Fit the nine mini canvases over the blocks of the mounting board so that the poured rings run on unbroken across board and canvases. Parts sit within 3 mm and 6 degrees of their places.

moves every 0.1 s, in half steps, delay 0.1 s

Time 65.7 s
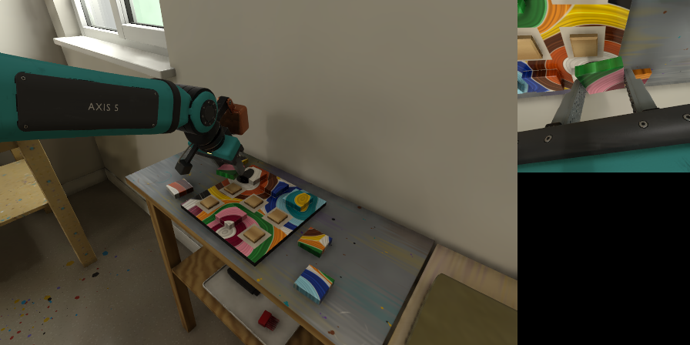C533 R484590399522585547409500542051

R517500443500454500500
R516498444500452500500
R516498442500452500500
R516500442500452500500
R516500442500454500500
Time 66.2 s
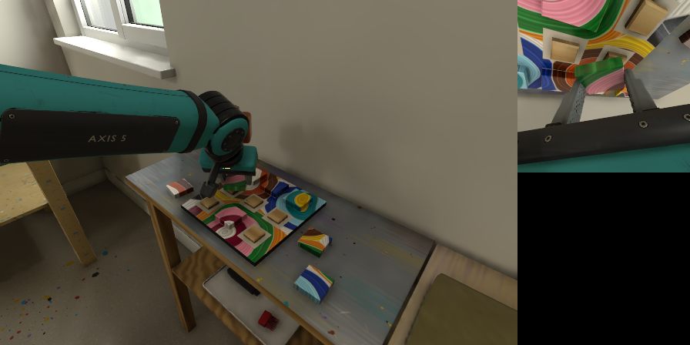C533 R487590386503585552400500507051

R516500441500454500500
R514500441500452500500
R514502441498452500500
R515504442498452500500
R516504442498454499500
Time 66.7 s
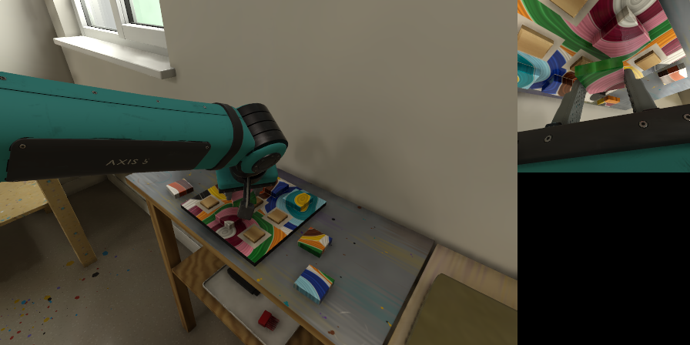C533 R491591373484585550404500470051

R516504442500454500500
R516504444500454500500
R515508445500454500500
R513510449498458499500
R509516460498468499500
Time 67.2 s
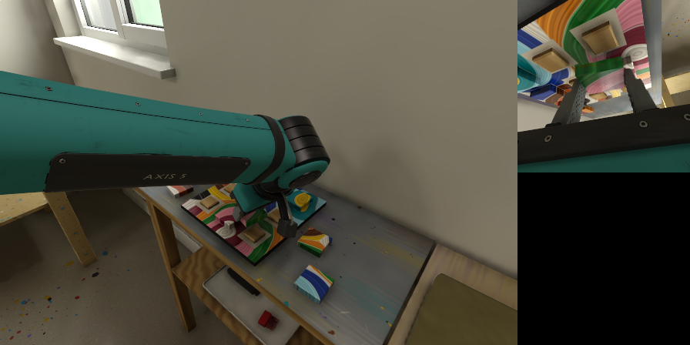C533 R495593360468585542421500439051

R505518473497478500500
R502514486499488501500
hold
hold
hold
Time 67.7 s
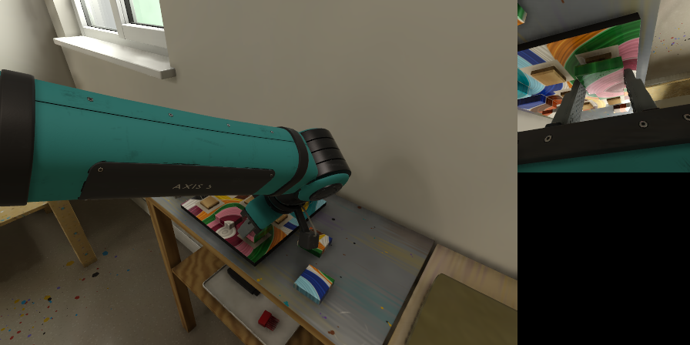C533 R496596356462585536430499429051

hold
hold
R497498500
R496498501
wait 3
R499506499
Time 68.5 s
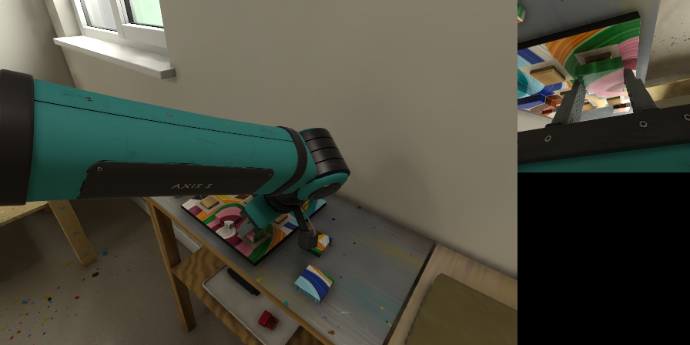C533 R496596356462585537430500429051

R500514500501498499500
R500518500
R500518500
R499514499
R499510499
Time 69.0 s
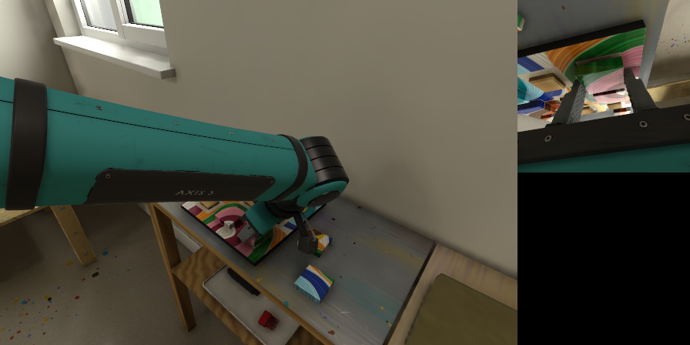C533 R496599356462585537431500428051

hold
hold
R497502500500500500515
hold
hold
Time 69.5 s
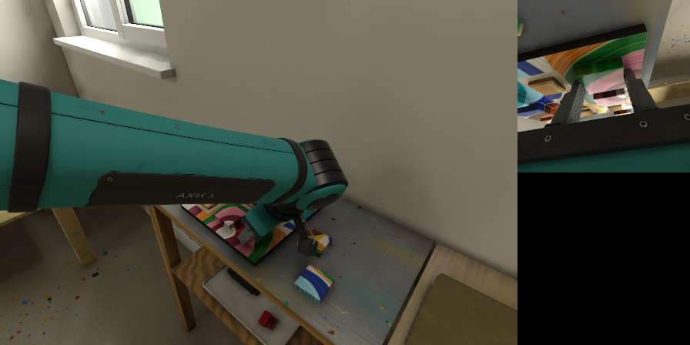C533 R496600356462585537431500428063

hold
R499494499
R501476499500504500500
R506456497500510500500
R514448497500522500500
R524456496499534499500
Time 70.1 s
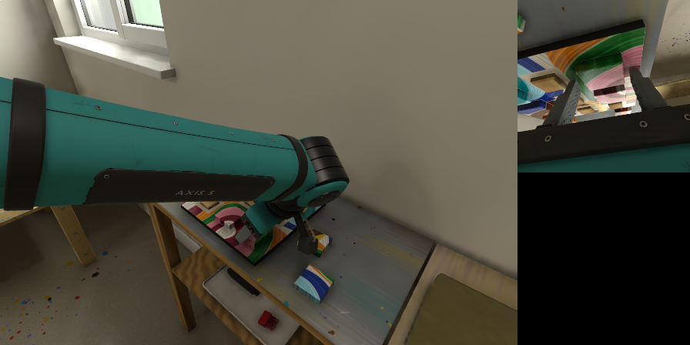C533 R497597356463585537429500430066

R531470496499542499500
R534480497500546500500
R532488496501546498500
R534492495501546498500
R532494494499546497500
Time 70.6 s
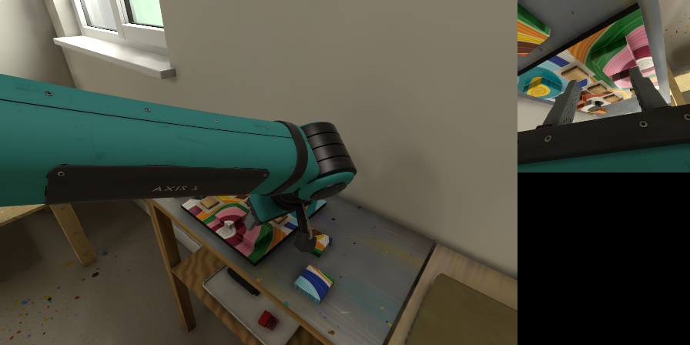C533 R504591355478585547409500458066

R535496495500546500500
R533496496500546500500
R533498494500546498500
R531498496498546498500
R533500495498546498500
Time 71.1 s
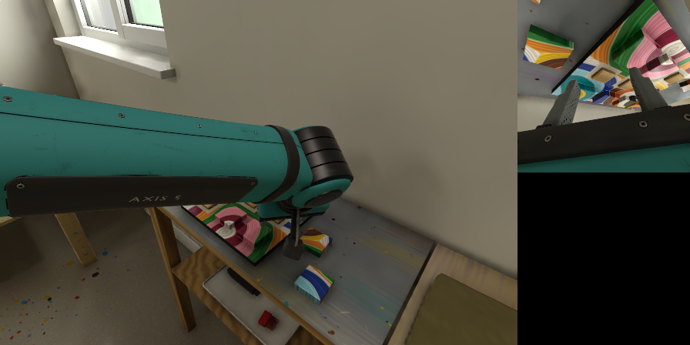C533 R512590354496586552400500493066

R534502495500546500500
R534502495500544500500
R532502494500544500500
R532504496500546498500
R534506496500546498500
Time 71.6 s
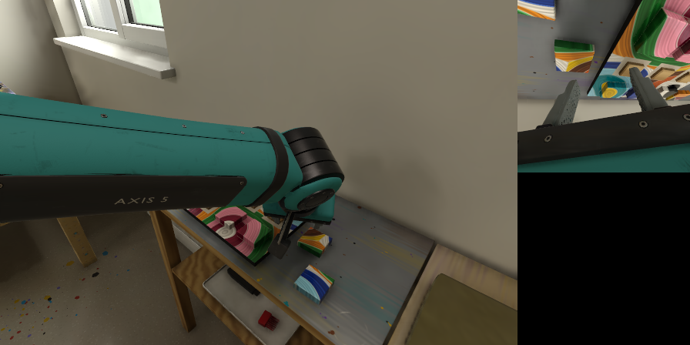C533 R519591353512586550403499525066

R532506496499546498500
R531510496500544500500
R528514497500540500500
R523518496500530500500
R515520497499520498500
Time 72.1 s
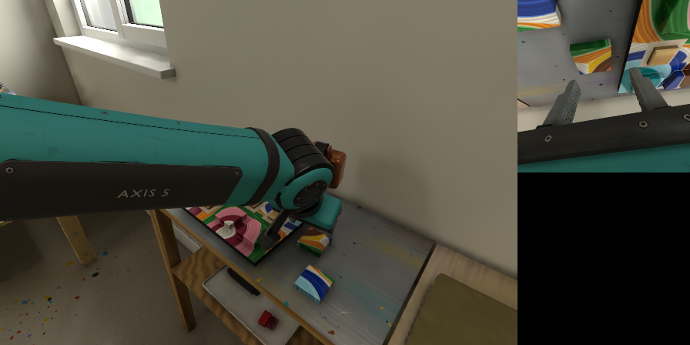C533 R527594353529586542419499559066

R506514498499510498500
hold
R499500498
hold
hold
R499512498500502500500
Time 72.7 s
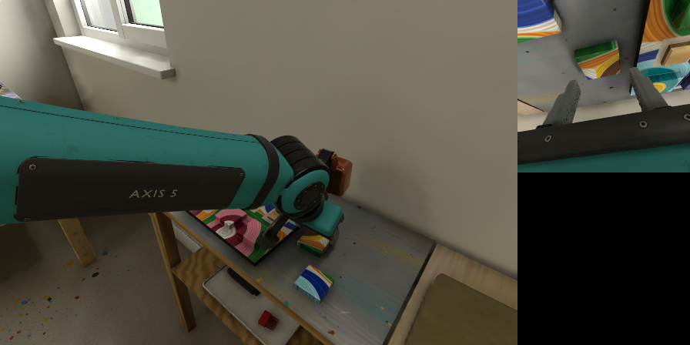C533 R529597352532586539423500564066

R497526497
R499534498
R499528498
R499516498
hold
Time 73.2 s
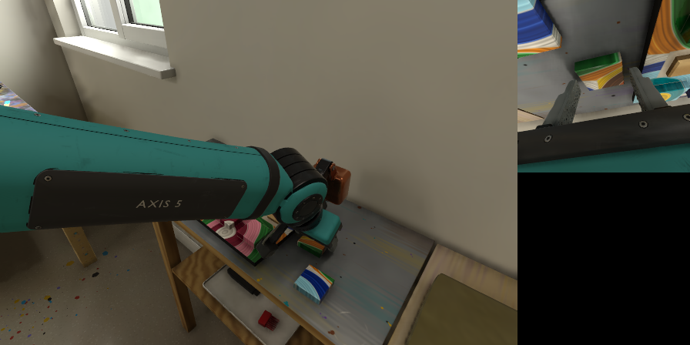C533 R529603352533586539424500565066

hold
hold
R497498500500500500477
hold
hold
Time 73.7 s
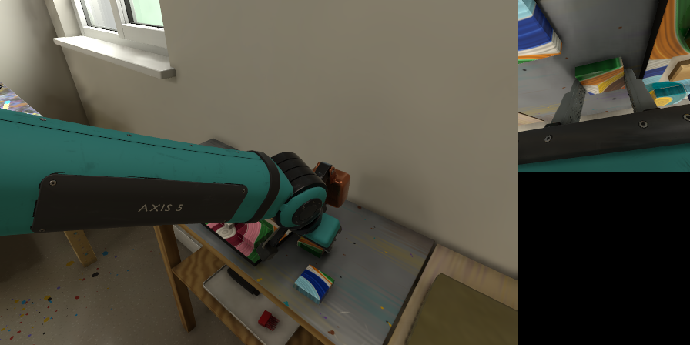C533 R529603352533586539424500565051

hold
R497486500500500500491
R496466501
R483446514
R460436536500502500500
R437442561500504500500
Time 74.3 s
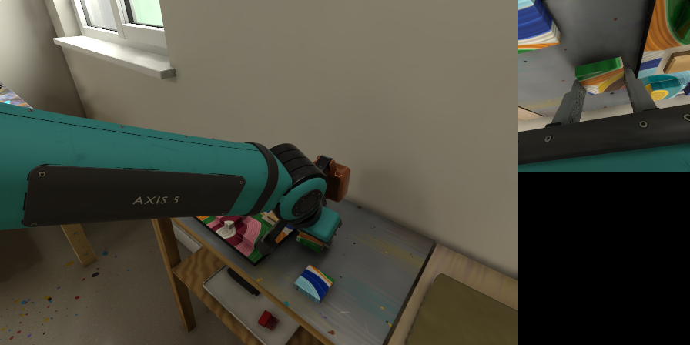C533 R527597354533586539424500565051

R419458577500506500500
R412478584
R408490587500504500500
R411500583501506501500
R416510580
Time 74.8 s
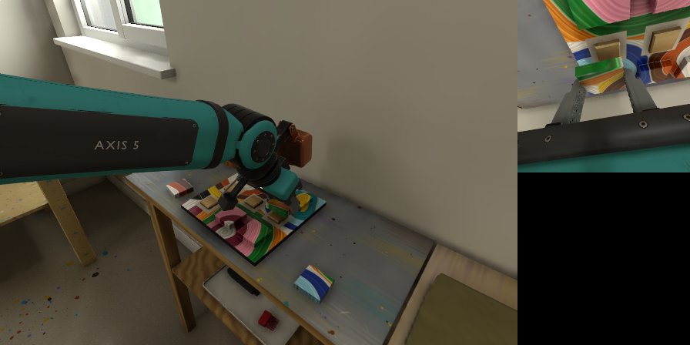C533 R509591371534586537426501568051

R433518563501504501500
R454526541
R476524521
hold
hold
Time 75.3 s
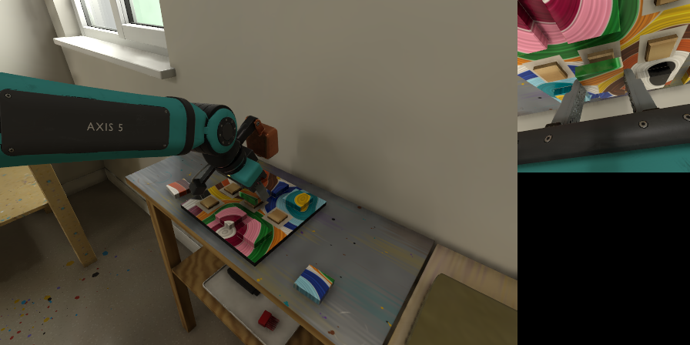C533 R498595382535586536428500570051

hold
hold
hold
R499506499501502499500
R497514497
R497520497
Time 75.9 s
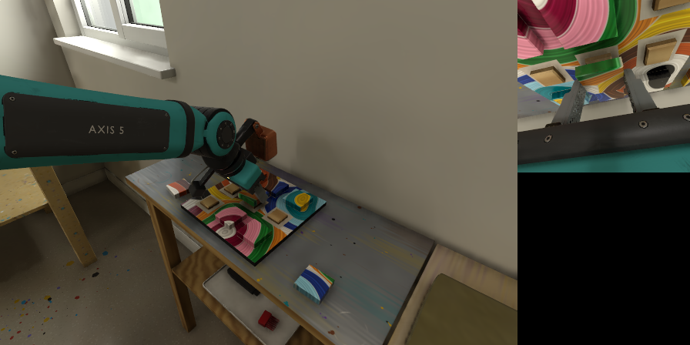C533 R497597383535586536429500570051

R499518499
R500514500
R500510500
hold
hold
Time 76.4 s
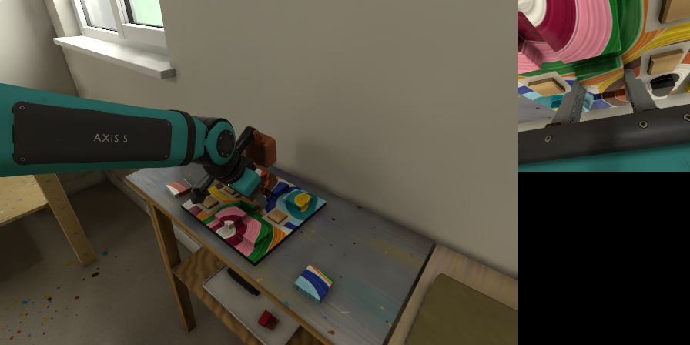C533 R497600383536586536429500570051

R499500499500500500515
hold
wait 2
R499494499
R500478500
R497460508
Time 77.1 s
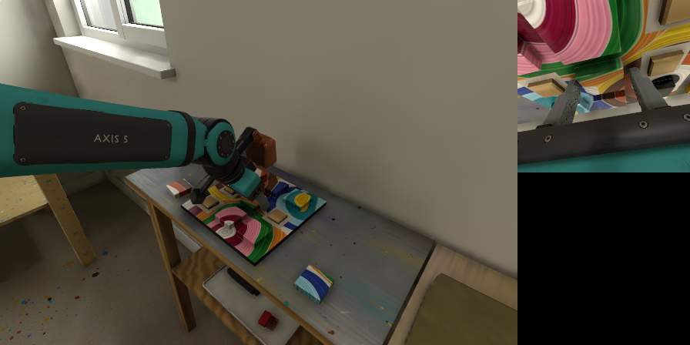C533 R497600383536586536429500570066

R490448535501498499500
R480448568
R473464596500496500500
R469478608500496500500
R468492614501494499500
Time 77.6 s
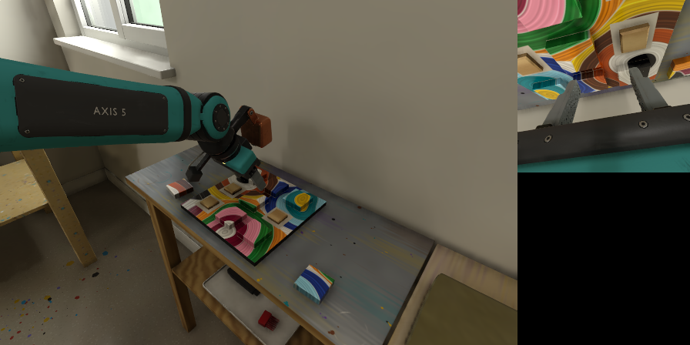C533 R494591395535586537428500569066

R467498614
R468502615501494499500
R468508613
R469514606503496500500
R473518593503496500500
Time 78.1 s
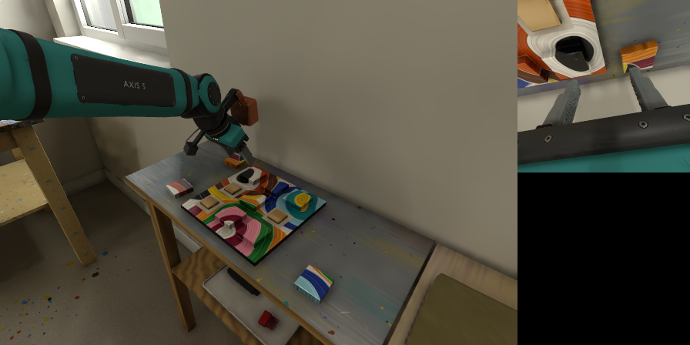C533 R488591419535586538425501566066

R482522567
R490524538
R496516514
hold
hold
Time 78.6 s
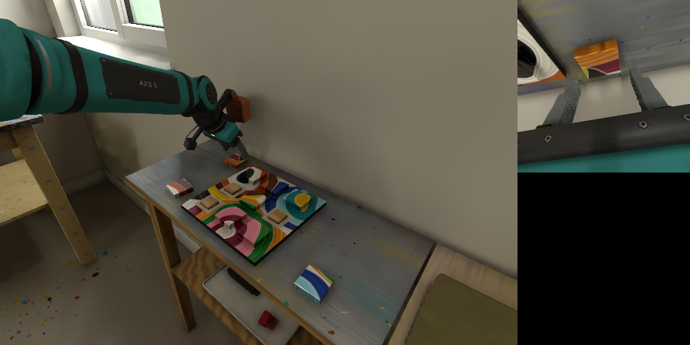C533 R484597433534585539424500565066

hold
hold
hold
R502498496
hold
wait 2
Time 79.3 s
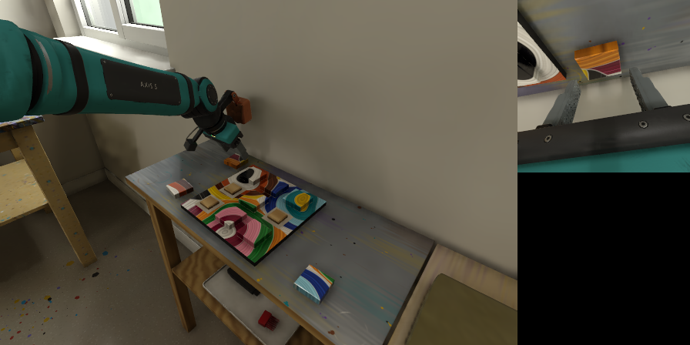C533 R484597433534585540424500565066

R502512499
R502524499
R502532499
R502528499
R500516497
hold
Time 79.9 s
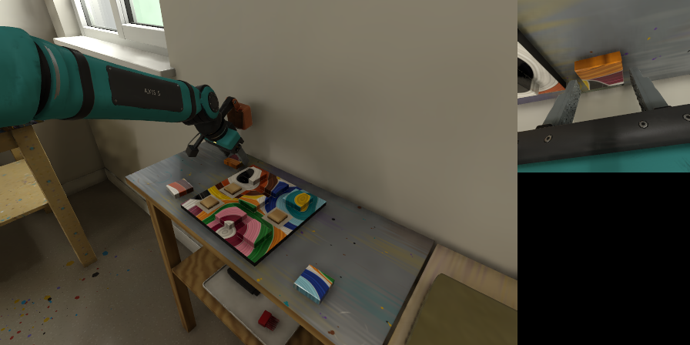C533 R484603433534585540424500565066

hold
hold
hold
R500498497500500500477
hold
hold
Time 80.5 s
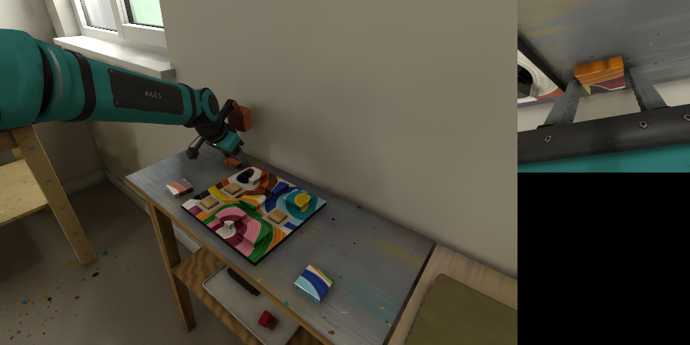C533 R484603433534585540424500565051

hold
R500494497
R499474496500496500491
R497452490500492500500
R494442474500480500500
R488448458500466500500
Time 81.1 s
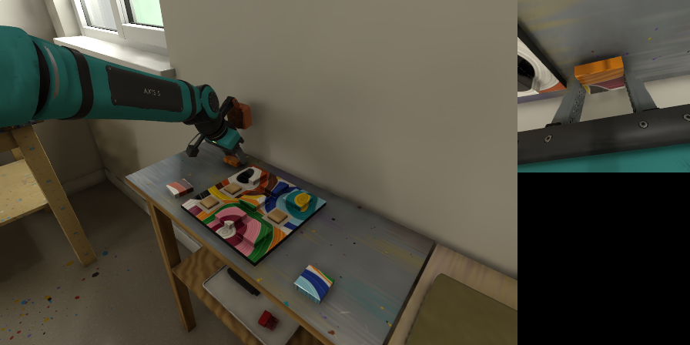C533 R484598432533585540422500563051

R487462447500458500500
R483472444500454500500
R486482444500454500500
R483488444501454502500
R484490444501454502500
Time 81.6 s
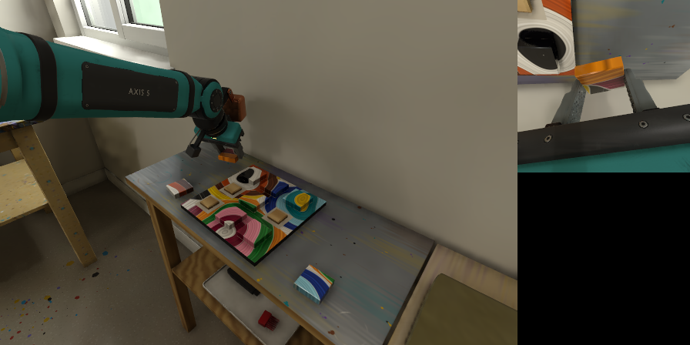C533 R481591421518585549406501534051

R484492444498454501500
R484492444498452500500
R484496444500452500500
R483496443500454500500
R483496444500454500500
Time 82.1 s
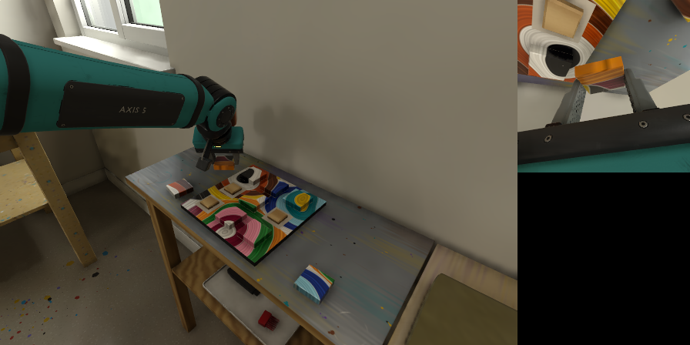C533 R477590409499585552400500498051

R483498443498454500500
R485500444500454502500
R483500443500454502500
R485502444500454500500
R483504445498452499500
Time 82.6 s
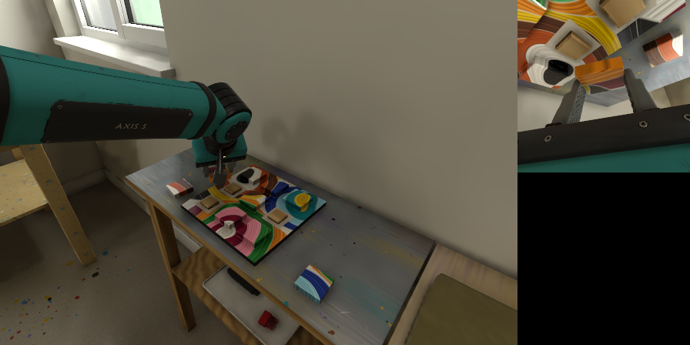C533 R474590397482585549406500466051

R483506444500454500500
R483510448499456502500
R484512450499460502500
R488518462497468500500
R493520474498478499500
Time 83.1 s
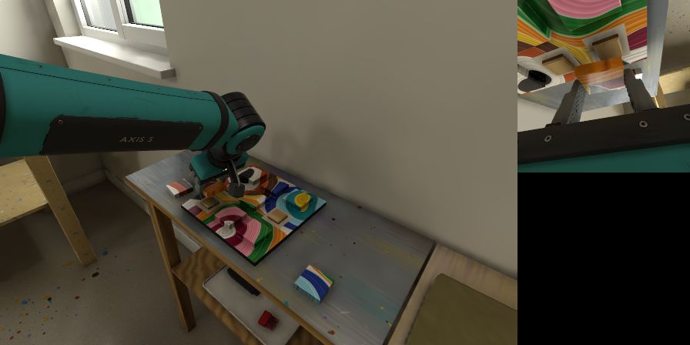C533 R470593384465585539425500434051

R497516486
R497506494500496500500
hold
hold
hold
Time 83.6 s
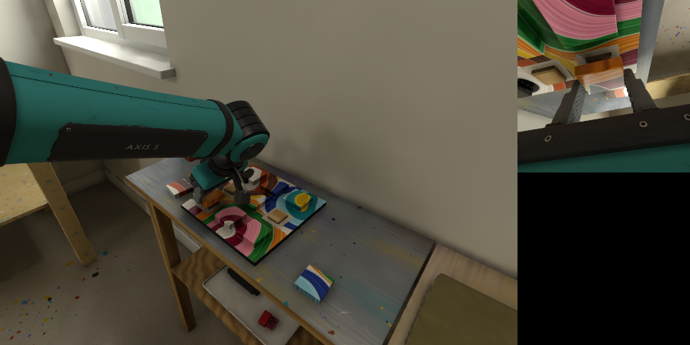C533 R469595382463586536430500429051

hold
hold
hold
R499500499
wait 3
R499504501
R499512501
R499518501
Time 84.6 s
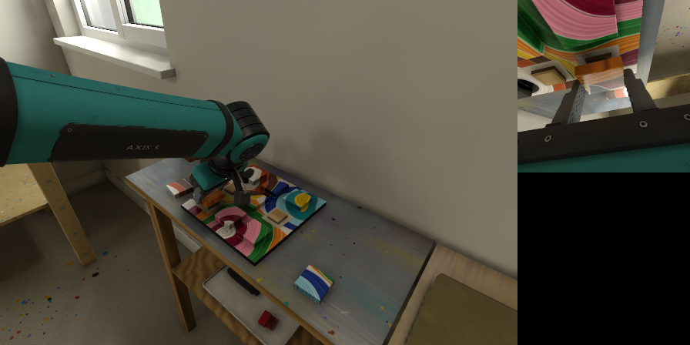C533 R469596382463586536430500429051

R499518499
R499514499
R499510499
hold
hold
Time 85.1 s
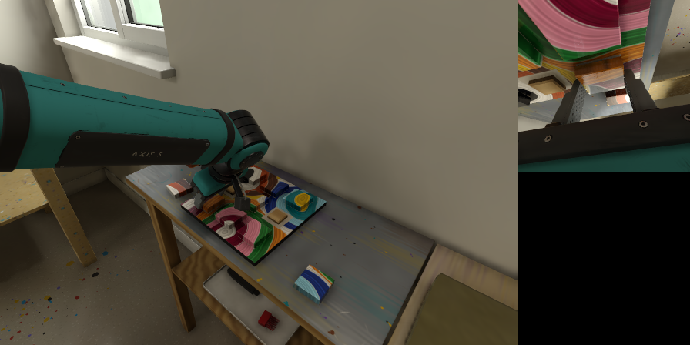C533 R469600383463585536430500429051

hold
R499500499500500500515
hold
hold
hold
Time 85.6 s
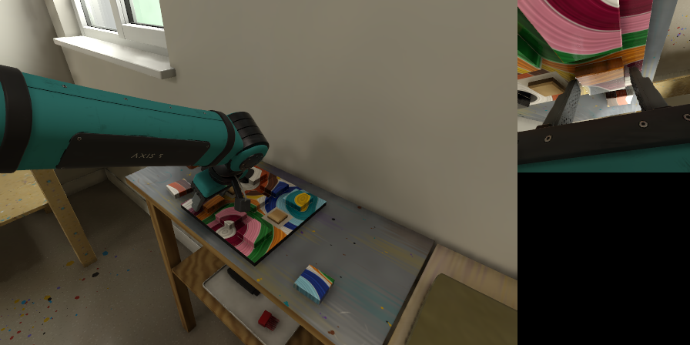C533 R469600383463585536430500429066

R499486499
R497468500
R484452510500502500500
R462444526500506500500
R437454548499510499500
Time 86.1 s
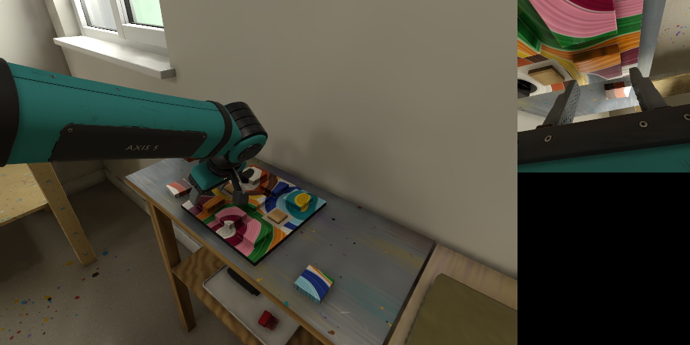C533 R468595384463585536430500429066

R418474563499512499500
R414496564499514499500
R418514560500514497500
R435524547501512498500
R460530529
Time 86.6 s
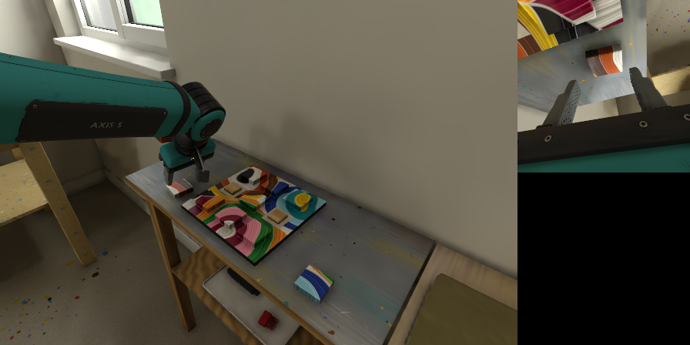C533 R449593398469587539422500437066

R481526513
hold
hold
R500498497
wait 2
R501514498
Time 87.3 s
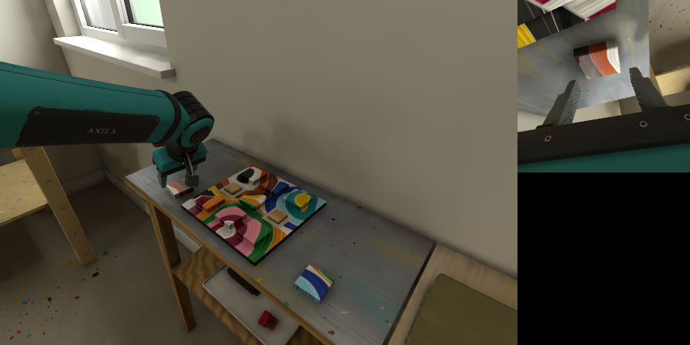C533 R447597400469586540422500438066

R504528498
R504536498
R501530498
hold
R498504499
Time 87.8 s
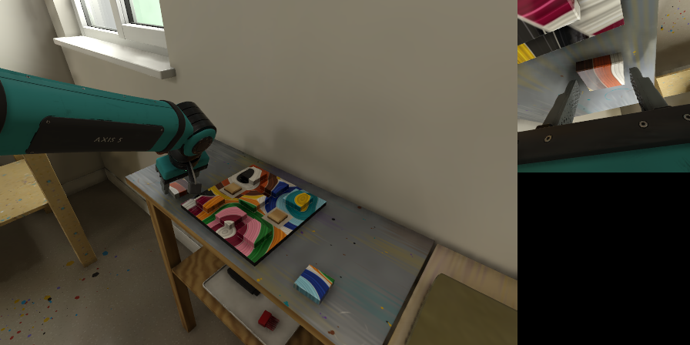C533 R448603400469586540422500438066

hold
R500498497
hold
R500498497500500500477
hold
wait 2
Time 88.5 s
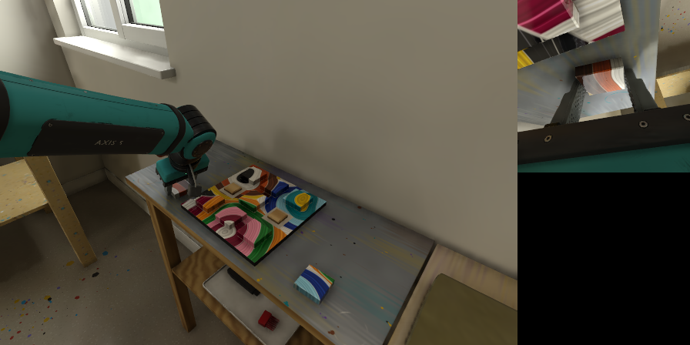C533 R447603400469586540422500438051

R500494500500502500500
R501476498500506500491
R504456498500510500500
R508450496500522500500
R514458495500534500500
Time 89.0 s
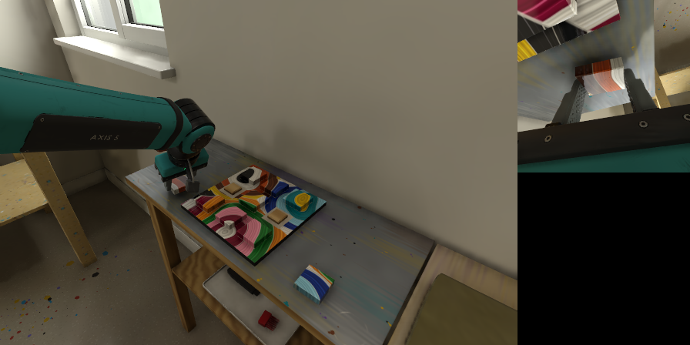C533 R448599400470586541419500441051

R518470495500544500500
R519476495500546500500
R521484495500548500500
R519486495501548498500
R518488496501546498500
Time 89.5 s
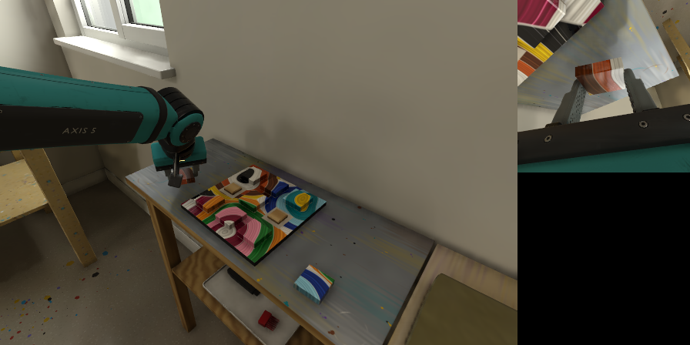C533 R452593399485587548404499472051

R519490497500546498500
R519492495500546500500
R519492494500546500500
R518492495500546500500
R520494495500546498500
